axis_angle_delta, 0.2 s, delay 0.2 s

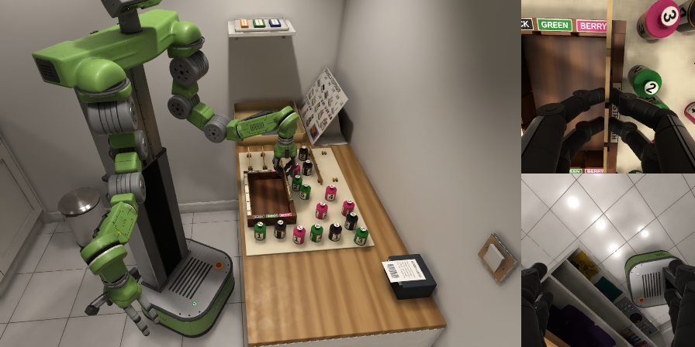R 311 -525 133, 0 0 -100, -98 17 0, 126, tips 18 -74 147, 18 74 147, -18 74 147, -18 -74 147. L 472 221 124, 1 1 -100, 87 49 1, 0, tips 18 5 146, 18 -8 146, -18 -8 146, -18 5 146. Base. Camera 816 -801 992, -31 71 -63, 91 41 0

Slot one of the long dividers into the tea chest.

right position: 0.0 0.0 0.0; index: 0.0 0.0 0.0; middle: 0.0 0.0 0.0
left position: -2.6 -5.1 -1.9; rotation: -0.62 0.78 -0.12 0.6; thumb: 0.0 -2.1 -1.2; index: 0.0 2.9 -1.8; middle: 0.0 2.9 -1.8; ring: 0.0 -2.9 -1.9
base: 0.0 0.0 0.0
